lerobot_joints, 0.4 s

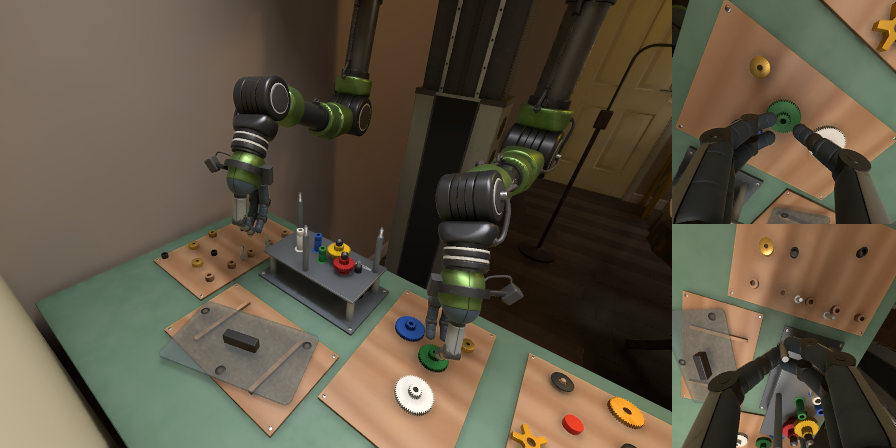R joints -7 4 106 8 -73 165, 536 -152 128, -2 -4 -100, -92 -38 3, 0, tips 0 -8 145, 12 8 147, -12 2 145. L joints -4 -6 103 -23 -65 -143, 484 230 48, -1 0 -100, 87 49 -1, 18, tips 0 18 145, 12 -16 146, -12 -16 146. Torso joints 728. Base. Camera 853 271 459, -69 -49 -53, -61 79 6
{"right_j1.pos": -7.3, "right_j2.pos": 3.6, "right_j3.pos": 106.4, "right_j4.pos": 8.2, "right_j5.pos": -72.5, "right_j6.pos": 164.6, "right_grip.pos": 0, "right_thumb_x.pos": 0.0, "right_thumb_y.pos": -8.4, "right_thumb_z.pos": 144.7, "right_index_x.pos": 11.5, "right_index_y.pos": 8.5, "right_index_z.pos": 147.1, "right_middle_x.pos": -11.5, "right_middle_y.pos": 2.0, "right_middle_z.pos": 144.8, "left_j1.pos": -4.1, "left_j2.pos": -5.8, "left_j3.pos": 103.1, "left_j4.pos": -22.9, "left_j5.pos": -64.6, "left_j6.pos": -142.8, "left_grip.pos": 14, "left_thumb_x.pos": 0.0, "left_thumb_y.pos": 18.3, "left_thumb_z.pos": 145.5, "left_index_x.pos": 11.5, "left_index_y.pos": -16.5, "left_index_z.pos": 146.4, "left_middle_x.pos": -11.5, "left_middle_y.pos": -16.4, "left_middle_z.pos": 146.3, "t1.pos": 728.2, "forward.pos": 0.0, "left.pos": 0.0, "turn_left.pos": 0.0}

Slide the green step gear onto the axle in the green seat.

{"right_j1.pos": -20.5, "right_j2.pos": 1.2, "right_j3.pos": 116.0, "right_j4.pos": 10.4, "right_j5.pos": -82.9, "right_j6.pos": 159.6, "right_grip.pos": 0, "right_thumb_x.pos": 0.0, "right_thumb_y.pos": -3.8, "right_thumb_z.pos": 142.8, "right_index_x.pos": 11.5, "right_index_y.pos": 1.4, "right_index_z.pos": 144.0, "right_middle_x.pos": -11.5, "right_middle_y.pos": 0.5, "right_middle_z.pos": 144.0, "left_j1.pos": -4.1, "left_j2.pos": -5.7, "left_j3.pos": 103.0, "left_j4.pos": -22.9, "left_j5.pos": -64.6, "left_j6.pos": -142.8, "left_grip.pos": 14, "left_thumb_x.pos": 0.0, "left_thumb_y.pos": 18.4, "left_thumb_z.pos": 145.5, "left_index_x.pos": 11.5, "left_index_y.pos": -16.8, "left_index_z.pos": 146.5, "left_middle_x.pos": -11.5, "left_middle_y.pos": -16.7, "left_middle_z.pos": 146.4, "t1.pos": 728.2, "forward.pos": 0.0, "left.pos": 0.0, "turn_left.pos": 0.0}
